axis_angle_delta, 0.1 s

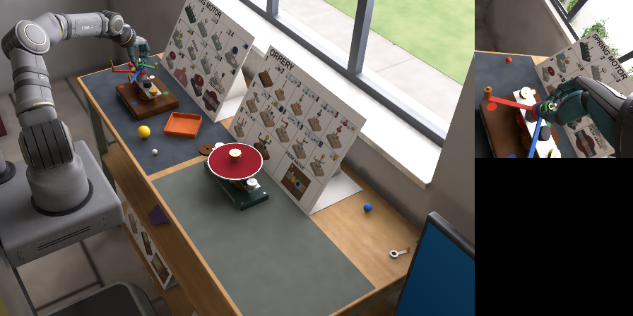R 452 434 139, 0 0 -100, 91 42 0, 18, tips 13 24 105, 20 54 105, 6 56 105. Base. Camera -42 -1007 1043, 38 64 -66, 86 -52 0

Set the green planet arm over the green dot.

position: -0.1 0.1 -0.3; rotation: -0.02 0.06 1.00 2.7; gripper: 0.4; thumb: 0.2 1.5 -0.4; index: -0.1 -0.8 -0.2; middle: 0.0 -0.6 -0.2
base: 0.0 0.0 0.0
